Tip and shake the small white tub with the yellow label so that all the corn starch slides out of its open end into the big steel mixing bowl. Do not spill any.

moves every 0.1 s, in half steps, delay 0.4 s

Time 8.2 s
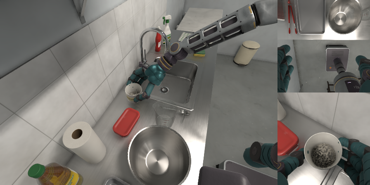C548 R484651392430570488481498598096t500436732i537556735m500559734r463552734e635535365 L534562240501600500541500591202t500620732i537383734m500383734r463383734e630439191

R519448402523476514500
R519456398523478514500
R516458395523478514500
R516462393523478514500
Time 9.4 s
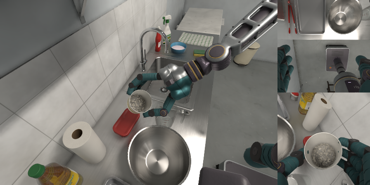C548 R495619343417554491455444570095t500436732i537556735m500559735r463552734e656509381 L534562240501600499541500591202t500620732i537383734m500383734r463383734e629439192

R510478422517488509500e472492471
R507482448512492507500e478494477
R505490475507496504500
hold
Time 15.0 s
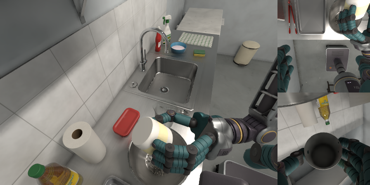C548 R509605295401492491511473404095t500436732i537556735m500559734r463552734e626512344 L534563240501600500541500591202t500620732i537383734m500383734r463383734e629439192

R521516500
R504498501
hold
hold
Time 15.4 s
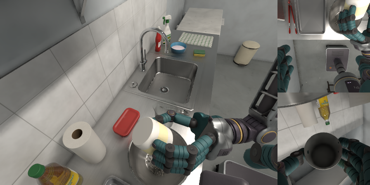C548 R510606294401492491511473404095t500436732i537556735m500559734r463552734e626512344 L534563240501600500541500591202t500620732i537383734m500383734r463383734e629439192

hold
R498496507483498493500e511502522
R492496515466498485500
R486496523447498478500
R484496524435496472500 L505496503
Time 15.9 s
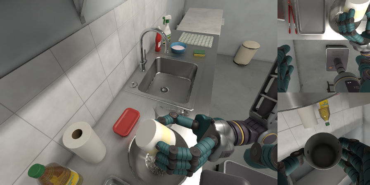C548 R511606294401491491511473404095t500436732i537556735m500559734r463552734e625515344 L534562240501600500541500591202t500620732i537383734m500383734r463383734e629439192

R481494529428500470500
R480494531428502468500
R478494532428504468500e550484562
R478496538428508468500e553490563
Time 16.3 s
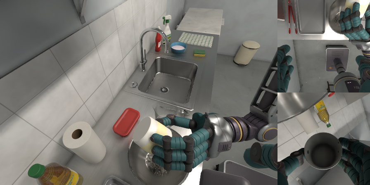C548 R508607297400499492507447416095t500436732i537556735m500559735r463552734e629513350 L534562240501600500541500591202t500620732i537383734m500383734r463383734e629439192

R482500549428512468500e552498562
R481504560429514467500e551504558
R481508575430516469500
R480514587430520469500
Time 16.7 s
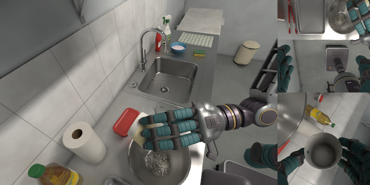C548 R503607303402517491489412454095t500436732i537556735m500559735r463552734e638509362 L534562240501600500541500591202t500620732i537383734m500383734r463383734e629439192

R484520605432524468500
R483522616434526470500
R485526622439526472500
R487528623446526474500
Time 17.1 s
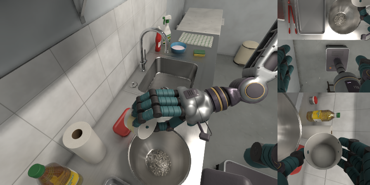C548 R498611316407535490465407506095t500436732i537556735m500559735r463552734e648509373 L534562240501600500541500591202t500620732i537383734m500383734r463383734e629439191

R490530624451526477500
R490530624456528480500
R490536624460528479500
R488538621462530478500
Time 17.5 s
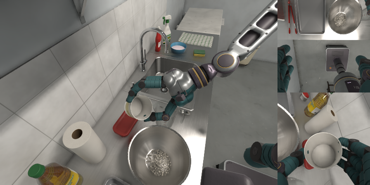C548 R494617339414550488452430553095t500436732i537556735m500559735r463552734e656511381 L535562240501600500541500591202t500620732i537383734m500383734r463383734e630439191

R487540617465532479500
R486546611466532479500
R483558601471532480500
R479566588475532480500
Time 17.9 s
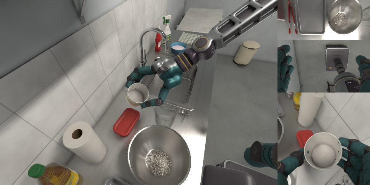C548 R491626365421559485455460580095t500436732i537556735m500559735r463552734e655513382 L535562240500600499541500591202t500620732i537383734m500383734r463383734e630439191

R476582551483526486500
R475590520491520492500
R479590498499514496500
R482574497502512499500
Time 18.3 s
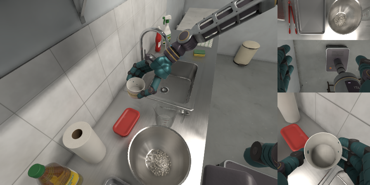C548 R488637387428567483469491595095t500436732i537556735m500559735r463552734e645519374 L535562240500600499541500591202t500620732i537383734m500383734r463383734e630439191

R491548497
R497526497
R500508500
hold
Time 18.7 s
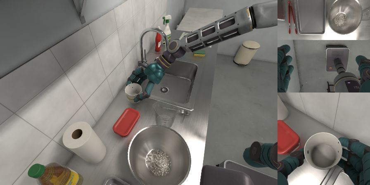C548 R483655392432571484479502598095t500436732i537556735m500559735r463552734e634539365 L534563240500600499541500591202t500620732i537383734m500383734r463383734e630439191

R504500499 L502498499
hold
Rt500507500i500496500m500496500r500496500
Rt500502500i500499500m500499500r500499500
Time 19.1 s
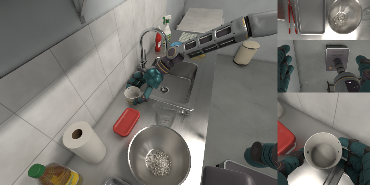C548 R482661392431571486481501598095t500436732i537556735m500559734r463551734e633546363 L535562240501600500541500591202t500620732i537383734m500383734r463383734e630439191

Rt500499500i500501500m500501500r500501500
Rt500499500i500502500m500502500r500502500
Rt500498500i500502500m500502500r500502500
Rt500498500i500503500m500503500r500503500
Rt500494500i500507500m500506500r500507500
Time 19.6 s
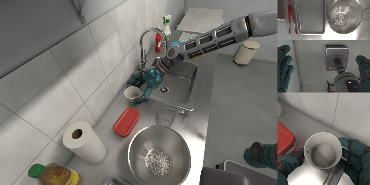C548 R482661392431571487482500598097t500435732i537556735m500560735r463552734e633546362 L535563240501600500541500591202t500620732i537383734m500383734r463383734e630439191

Rt500489500i500513500m500511500r500517500
Rt500485500i500517500m500515500r500521500
Rt500489500i500513500m500511500r500517500
Rt500495500
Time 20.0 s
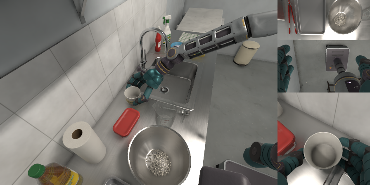C548 R482661392431571487482500598101t500433732i537559735m500562735r463554734e632546362 L534563240501600499541500591202t500620732i537383734m500383734r463383734e630439191

hold
hold
hold
hold
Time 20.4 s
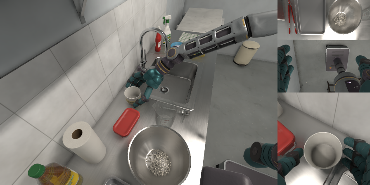C548 R482661392431571487482500598129t500420732i537576735m500577735r463576735e632546362 L535563240501600500541500591202t500620732i537383734m500383734r463383734e630439191

hold
R506494498i500501500r500501500
R513486500
R521476502t500499500i500502500m500502500r500502500
R535464504
R546454507t500497500i500503500m500503500r500502500
R556442512r500502500
R560430511i500503500m500502500r500502500
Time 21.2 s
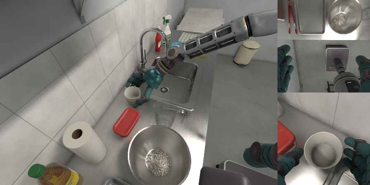C548 R482661392431571487482500598129t500420732i537577735m500577735r463577735e633545363 L534563240501600500541500591202t500620732i537383734m500383734r463383734e630439191

R560422511t500498500m500502500r500502500
R557420510t500498500i500502500m500502500r500502500
R551426510r500502500
R544436508
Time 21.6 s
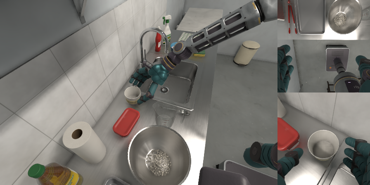C548 R490652393430570488483499598134t500418732i537579735m500580735r463579735e640529371 L535563240501600500541500591202t500620732i537383734m500383734r463383734e630439191

R531452505
R522466504
R513482502
hold
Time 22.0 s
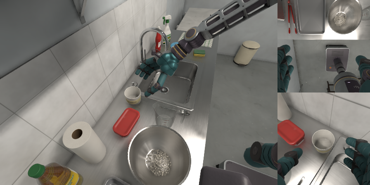C548 R502637395430570489483499599137t500416732i537581735m500582735r463581735e651511377 L535562240501600500541500591202t500620732i537383734m500383734r463383734e629439191

hold
hold
hold
hold
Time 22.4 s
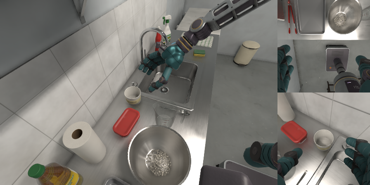C548 R507630396430571487482500598138t500416732i537582735m500582735r463582735e655504378 L535563240501600499541500591202t500620732i537383734m500383734r463383734e629440192

R501494496
R500494494
hold
hold
hold
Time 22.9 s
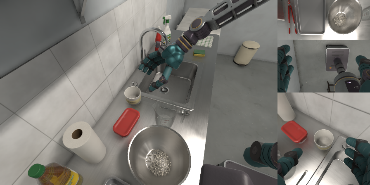C548 R507630396431571487482500598138t500416732i537582735m500582735r463582735e654504377 L535562240501600499541500591202t500620732i537383734m500383734r463383734e629439191

hold
hold
hold
hold
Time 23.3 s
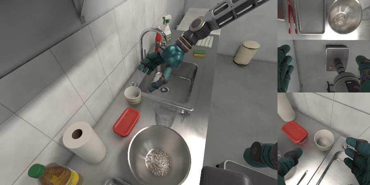C548 R506630395431571487482500598138t500416732i537582735m500582735r463582735e654504377 L535562240501600499541500591202t500620732i537383734m500383734r463383734e630439191

hold
hold
hold
hold
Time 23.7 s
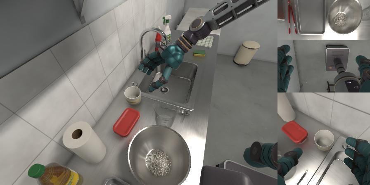C548 R506630395431571487482500598138t500416732i537582735m500582735r463582735e654504377 L535562240501600499541500591202t500620732i537383734m500383734r463383734e630439191

hold
hold
hold
hold
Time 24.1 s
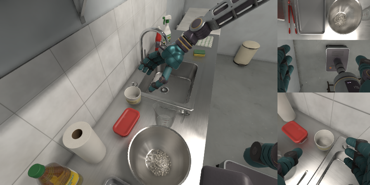C548 R506630395431571487482500598138t500416732i537582735m500582735r463582735e654504377 L535562240501600499541500591202t500620732i537383734m500383734r463383734e630439191

done
